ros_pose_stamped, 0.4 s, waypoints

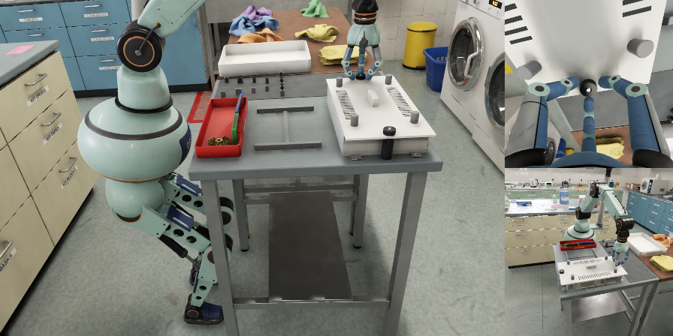R 581 44 76, 0 0 -100, -72 69 0, 35, tips 0 -26 146, 22 13 146, -22 13 146. Base. Camera 276 -1119 513, -3 84 -54, 100 -1 -7
pose: {position: {x: 0.5809, y: 0.0444, z: 0.0758}, orientation: {x: 0.391, y: -0.921, z: -0.002, w: 0.001}}
gripper: {position: 0.0349}
thumb: {thumb_x: 0.0000, thumb_y: -0.0256, thumb_z: 0.1465}
index: {index_x: 0.0221, index_y: 0.0126, index_z: 0.1465}
middle: {middle_x: -0.0219, middle_y: 0.0128, middle_z: 0.1462}
base: {forward: 0.0000, left: 0.0000, turn_left: 0.000}

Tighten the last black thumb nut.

pose: {position: {x: 0.5808, y: 0.0442, z: 0.0761}, orientation: {x: 0.653, y: -0.757, z: 0.000, w: -0.003}}
gripper: {position: 0.0212}
thumb: {thumb_x: 0.0000, thumb_y: -0.0185, thumb_z: 0.1465}
index: {index_x: 0.0153, index_y: 0.0091, index_z: 0.1465}
middle: {middle_x: -0.0162, middle_y: 0.0098, middle_z: 0.1462}
base: {forward: -0.0002, left: 0.0001, turn_left: 0.000}
